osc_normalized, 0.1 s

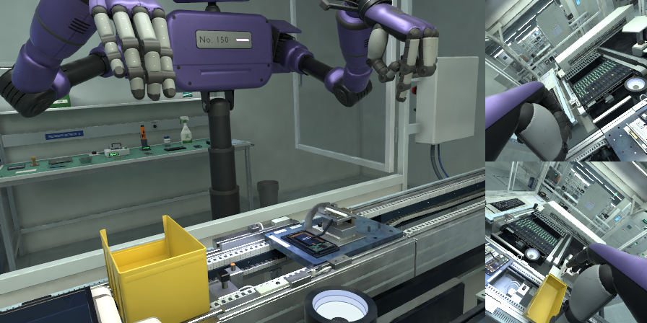R 763 -508 420, 0 0 -100, 100 0 0, 168, tips 26 -18 216, 37 182 218, 7 183 219, -22 184 213, -49 181 180. L 910 97 373, 0 0 -100, -100 0 0, 0, tips 40 -80 143, 29 -91 220, 11 -76 137, -18 -70 120, -40 -67 111. Camera 1510 -704 397, -86 47 -19, 49 87 -7

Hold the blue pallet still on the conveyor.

[0.000, 0.000, 0.000, 0.000, 0.000, 0.000, -1.00, 0.000, 0.000, 0.000, 0.000, 0.000, 0.000, 0.000, 0.000, 0.000, 0.000, 0.000, 0.000, 0.000, 0.000, 0.000, 0.000, 0.000, 0.000, 0.000, 0.000, 0.000, 1.00, -0.011, 0.013, -0.008, -0.001, 0.013, -0.003, 0.001, 0.011, 0.016, 0.000, 0.000, 0.000, 0.000, 0.002, -0.016]
